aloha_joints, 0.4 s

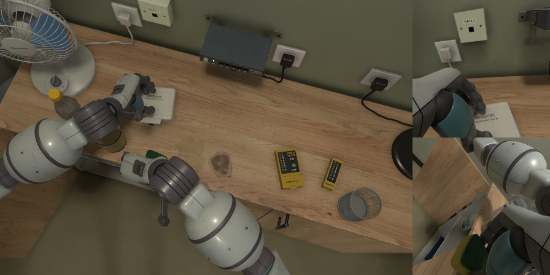R joints 43 43 -25 135 55 -78 -29, 534 -124 876, 28 -7 -96, 24 97 0, 42, tips 21 24 154, 30 87 155, 6 84 155. L joints 68 20 -55 106 14 -77 77, 752 -96 854, 14 -37 -92, -98 -17 -8, 40, tips 21 -28 153, 30 -88 154, 5 -88 154. Torso joints 439. Camera 322 -309 1845, 31 3 -95, 8 -100 0
[1.186, 0.351, -0.955, 1.846, 0.241, -1.344, 1.344, 0.34, 0.021, -0.028, 0.153, 0.030, -0.088, 0.154, 0.005, -0.088, 0.154, 0.744, 0.748, -0.435, 2.359, 0.957, -1.366, -0.498, 0.35, 0.021, 0.024, 0.154, 0.030, 0.087, 0.155, 0.006, 0.084, 0.155, 0.439]

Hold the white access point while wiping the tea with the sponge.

[1.185, 0.350, -0.954, 1.840, 0.247, -1.342, 1.344, 0.34, 0.021, -0.028, 0.153, 0.030, -0.088, 0.155, 0.006, -0.090, 0.156, 0.760, 0.731, -0.451, 2.378, 0.959, -1.400, -0.458, 0.22, 0.021, 0.031, 0.153, 0.030, 0.084, 0.155, 0.006, 0.082, 0.154, 0.439]
